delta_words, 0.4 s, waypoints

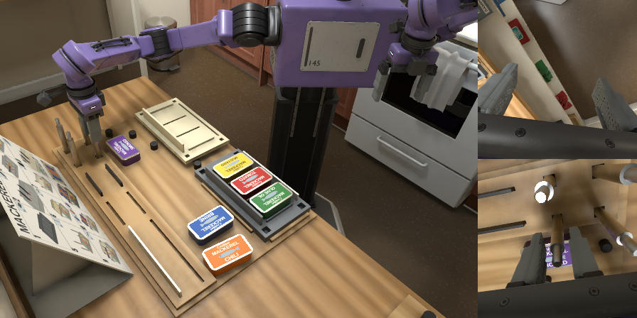R -361 657 818, 0 100 -1, -64 0 76, 31. L 403 499 805, 0 100 0, 100 0 4, 94. Base. Camera 757, 3 67 74, 100 -4 0

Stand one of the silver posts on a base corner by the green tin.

R up 11 close 31 L right 0 B500500500
